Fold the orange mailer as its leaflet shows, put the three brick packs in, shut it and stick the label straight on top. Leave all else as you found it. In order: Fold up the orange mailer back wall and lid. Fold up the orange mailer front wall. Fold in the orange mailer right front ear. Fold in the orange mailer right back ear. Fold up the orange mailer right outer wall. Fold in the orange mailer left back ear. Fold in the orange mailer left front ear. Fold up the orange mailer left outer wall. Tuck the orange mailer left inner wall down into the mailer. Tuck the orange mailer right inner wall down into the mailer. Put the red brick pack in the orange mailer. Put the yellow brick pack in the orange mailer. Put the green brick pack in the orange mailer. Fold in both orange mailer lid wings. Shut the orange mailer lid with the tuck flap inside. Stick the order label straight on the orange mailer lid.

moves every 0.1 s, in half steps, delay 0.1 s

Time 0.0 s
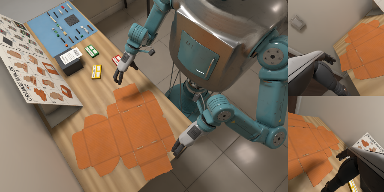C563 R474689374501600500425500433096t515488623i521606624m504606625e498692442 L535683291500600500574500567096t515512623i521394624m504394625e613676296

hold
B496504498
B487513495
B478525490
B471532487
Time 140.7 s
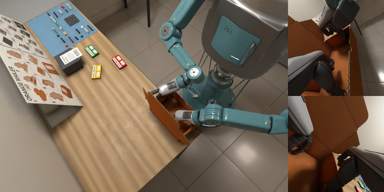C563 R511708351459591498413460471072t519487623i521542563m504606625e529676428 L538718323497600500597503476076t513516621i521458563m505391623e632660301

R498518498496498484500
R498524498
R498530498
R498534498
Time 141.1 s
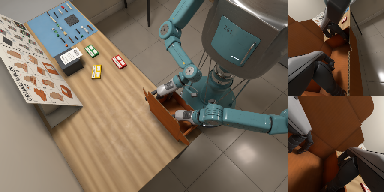C563 R511711350467594495410467472071t516488623i521542562m504606625e528677431 L538718323497600500597503476076t513516621i521458563m505391623e632660301

R498534500i499500503
Ri499500505
Ri499500506 L508540498
Ri499500506
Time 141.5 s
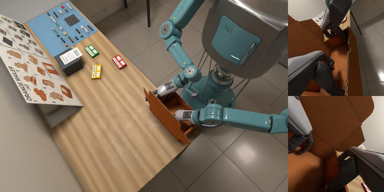C563 R511711350466594493410466472072t516488623i520542563m504606625e529677431 L538718323497600500597503476076t513515621i521458563m504391623e632660302

Ri499500507
R496532500i500499507
R496528500t500508502i500497521m500497500
R496506500506510498500t500514501i502512549m500492500
R496480500506516498500t500516501i502545561m500488500
R488462502506512496500t500512500m500488500
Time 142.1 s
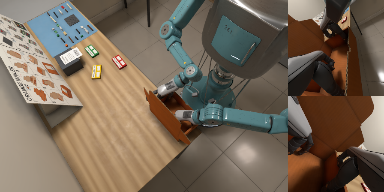C563 R514709349468595494409467475055t516498625i520536592m504600625e530677428 L538718323497600500597503476076t513515621i521458563m504391623e631660302

R482448507502502492500t500505500m500488500e476478497
R482438507500490488500m500499500
R490438504499480482500t500503500i500522502m500494500
R502460496495482476500i499505500
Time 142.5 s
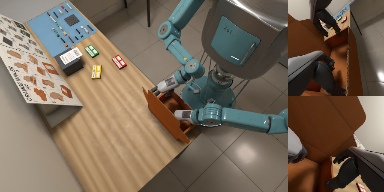C563 R512697350475597495408474471066t516506624i522583626m504590625e524672429 L538718324498600500597502476075t515514622i521458563m505389623e631660302

R498484500491492474500i499500500
R492500510489502472500
R485506518487508470500
R479508521487510468500
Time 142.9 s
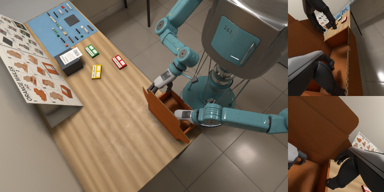C563 R513694352495599487406491468061t516509624i521585626m504585625e523674434 L538718324498600500597502476075t515514622i521458563m505389623e631659302

R475510527487510468500
R473512531487510468500
R471512535487512468500
R467512537487512468500e494506554
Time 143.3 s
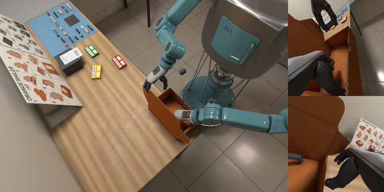C563 R509695357515596478404509474061t516509624i521585626m504585625e523676441 L538718324498600500597502476076t515514622i521458563m505389623e631659302

R467514539487510468500
R467514539487510468500
R469516537487510468500
R469514535487510468500
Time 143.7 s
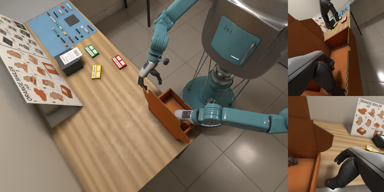C563 R503697365535587466407530480061t516509624i521585626m504585625e522677453 L538718324498600500597502476076t515514622i521458563m505389623e631659302

R469514535487510468500
R473514529487512468500
R477512525487512468500
R481510519487510468500
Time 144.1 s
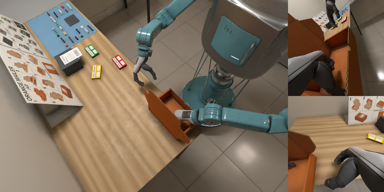C563 R498699373553570453416552483061t516509624i521585626m504585625e524679462 L538718324498600500597502476076t515514622i521458563m505389623e631659302

R486510514487510470500
R490508506495514470500
R496504500503516470500
R496500496509518472500
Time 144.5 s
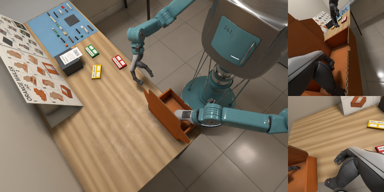C563 R495700376563553443429569487061t516509624i521585626m504585625e525680462 L538718324498600500597502476076t515514622i521458563m505389623e631659302

R498496496513520472500
R496492494515520472500
R496490492515520472500
R496486490513520474500
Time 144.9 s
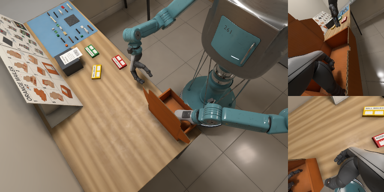C563 R495698375564545438444583503061t516509624i521585626m504585625e523678457 L538718324498600500597502476076t515514622i521458563m505389623e631659302

R496484488513520474500
R496482488515520472500e479480479
R496478486515520472500e472474487
R496476484515520472500e472472487
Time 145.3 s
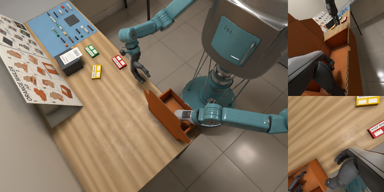C563 R495694373563539433463591519061t516509624i521585626m504585625e519674453 L538718324498600500597502476076t515514622i521458563m505389623e631660302

R499474482513520472500e474470485
R497470480513520472500e474468483
R499468478513520472500e475468481
R499466476515520472500e477468479
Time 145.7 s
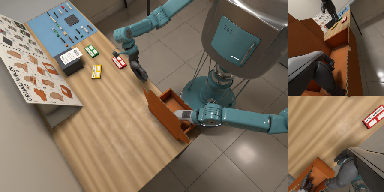C563 R494687369560533427486594532061t516509624i521585626m504585625e513668449 L538718324498600500597502476076t515514622i521458563m505389623e631660302

R499464474515520472500e479466477
R501462470513520472500e481466475
R503460468513520472500e483464475
R503458466513520472500e481462477
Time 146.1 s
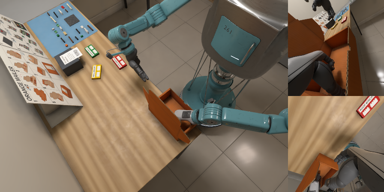C563 R495680365555530422508591540061t516509624i521585626m504585625e510662445 L538718324498600500597502476076t515514622i521458563m505389623e631660302

R505456464513520472500e481458477
R505456460513520472500e483456477
R505454458513520472500e485454474
R507452456515520472500e491462466
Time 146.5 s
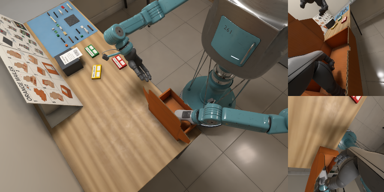C563 R496669356548527416536581546061t516509624i521585626m504585625e506651439 L538718324498600500597502476076t515514622i521458563m505389623e631659302

R509454456513518474500e499472462
R507472470508512484500
R500492488502504494500
hold
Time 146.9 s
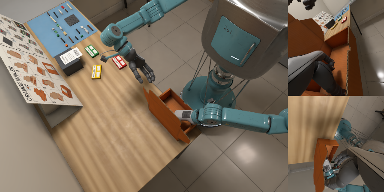C563 R498660349543527414552571548061t516509624i521585626m504585625e505647434 L538718324498600500597502476076t515514622i521458563m505389623e631660302

hold
R517514456
R534524421500498502500
R536526419498496504500
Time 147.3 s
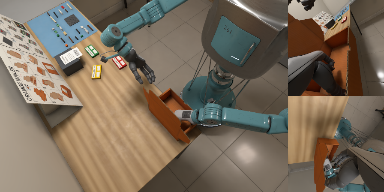C563 R500662344543526414552571547061t516509624i521585626m504585625e508646427 L538718324498600500597502476076t514514621i521458563m504389623e631660302

R524522443498498506500
R509516470494496516500
R502510490487492526500
R498508500485492530500
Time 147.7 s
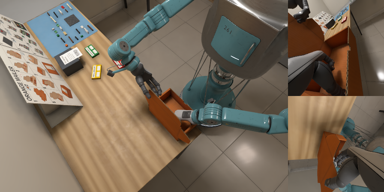C563 R505666334544526414543577546061t516509624i521585626m504585625e510647424 L538718324498600500597502476076t515514621i521458563m505389623e631660302

R496506502485492530500
R496508502485490530500
R494506498485490530500
R484508492485490530500
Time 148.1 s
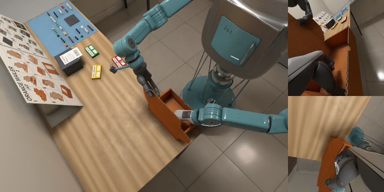C563 R504667335544526414522590538061t516509624i521585626m504585625e509650429 L538718324498600500597502476076t515514621i521458563m505389623e631660302

R473512481485492530500
R459526471489494524500t499501500
R453544465494496516500
R463562471500500502500
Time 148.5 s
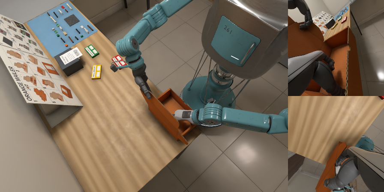C563 R500668332544526414504595531062t518506624i519582626m504585625e509650428 L538718324498600500597502476076t514514622i521458563m504388623e631660302

R480576483506504490500t496506500i503506500
R498574496513508478500t496507500i503508500
R508564504515510474500t496511500i503509499
R508542502511508482500t497513500i503508499
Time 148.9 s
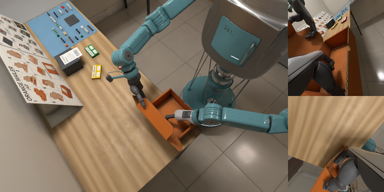C563 R496681329544525414513593534067t515501624i520581625m504585625e512650421 L538718324498600500597502476076t514514622i521458563m504389623e631660302

R502524500t498514500
Rt499515500i503507500
Rt499515500
Rt500515500i503508501
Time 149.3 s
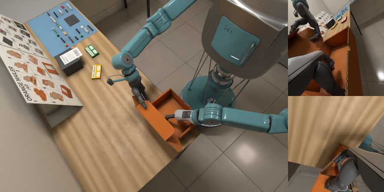C563 R497683329544525414518592536063t514505624i521582624m504585625e513650421 L538718324498600500597502476076t514514622i521458563m504389623e631660302

Rt500514500i503509501
Rt500514500
Ri503508500
Rt500511499
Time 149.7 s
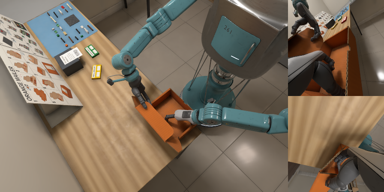C563 R497683329544525414518592536060t514510625i521584625m504585625e513650421 L538718324498600500597502476076t514514622i521458563m504389623e631660302

hold
hold
Rt501507499i502507500
R498512500502500502500t501505500i502509500m500501500
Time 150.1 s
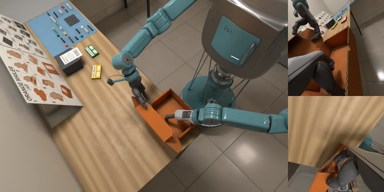C563 R497683329544525414518592536057t514512624i522584626m504585625e513650421 L538718324498600500597502476076t514514622i521458563m504389623e631660302

R498506502496496514500t501498501i502515499m500507500
R498498504489492526500t500492501i501519498m500510500
R500486506485490532500t500491500i502518497e485516546
R502474508485490532500t499493500i502515497
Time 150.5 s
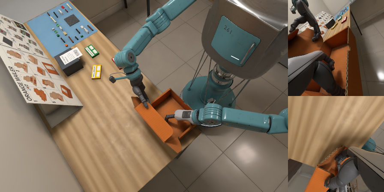C563 R498681330544526414502595530077t516503625i520597625m504593625e511653427 L538718324498600500597502476076t514514622i521458563m504389623e631660302

R510454512489494522500t499495500
R513438522496498512500t499497500i504504499
R495446548i502499501 L512536492502496496500
R468462573t500506500i499489503m500498500 L510530490502492496500
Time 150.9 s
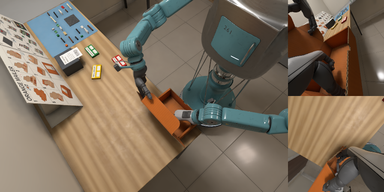C563 R499670337543527414490596525087t515498625i523606623m504594625e507653436 L538718324498600501597502477076t514514622i521458563m505388623e631660302

R453472587t501514501i498484504m500495500 L508526490500488496500
R455480587500498500500t501520500i498482503m500493500 L506522486500488496500
R470502579502494512500t500494499i500498499m500503500 L495522480500490496500
R484526574505490522500 L483522473
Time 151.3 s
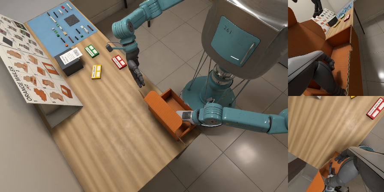C563 R491666355544528415486596525062t516512625i521589627m504590625e504652451 L537718322498600501599502483076t515514622i521458563m507389623e631660302

R490538570507486528500 L469522467
R490540568507486528500 L459522459
R490540568507488528500i500501500e504494572 L451522453
R488540568507488528500 L449522450500496494500
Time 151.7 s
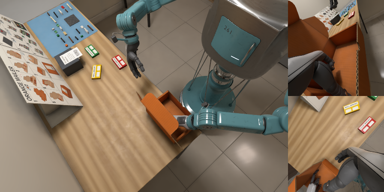C563 R489673369544540420467590527081t515499624i521594625m504595625e504653462 L530718316497600501599503484075t516515621i521458563m507391624e626659303

R490540568507486528500 L455524457
R490536564507488528500 L467524467
R493522538505492518500 L485524478
R496510512 L496524488
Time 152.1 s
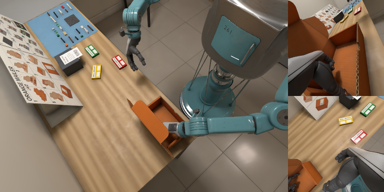C563 R488681384541553426446580527081t515499624i521595625m504595625e506652478 L521718309497600501599503485075t516515621i521458563m507391624e616658307

hold
hold
R494504504504494504500 L504506494t499487503i500504512m497507501
R492506512506486510500 L504486494t499481503i500494543m497512502
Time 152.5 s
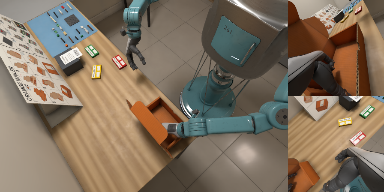C563 R487681384541554427445579527081t515499624i521595625m504595625e507651479 L520718309497600501599503485075t516515621i521459564m507391624e615658307

R492508516508482514500 L502460494500498496500t500480502i500458558m498516501
R493506518508480516500 L500436498t500486501i500452544m500513501
R493504518508480514500 L504424498t500494500m500512500e507462476
R493506518510482514500 L508424496t500494500i500492502m500501500
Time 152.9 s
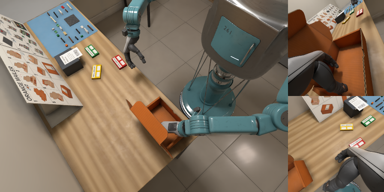C563 R486683389545563437432570522081t515499624i521595625m504595625e506649481 L521706308499600501599501486064t515492624i521418625m504410625e616652303

R493508518510482514500 L524442489500502498500t501482499i500510499m500503500
R493506518508482514500 L545462481500504498500t500499500i500499500m500504500
R493506518508482514500 L571476472502504498500
R496506516508482514500 L591482465502504498500
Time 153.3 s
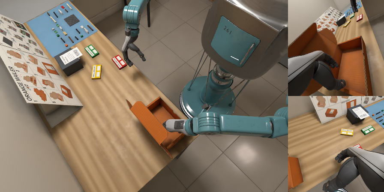C563 R484684392545571446424562518081t515499624i521595625m504595625e506648482 L528697305500600500599500484053t516485624i521420625m504414625e621648299

R496506516508482516500 L593486463500506498500
R493506518508482516500 L583488466500508500500t500502500
R493508518508482514500 L565490472500512502500
R493508518510482514500 L551488477498516506500
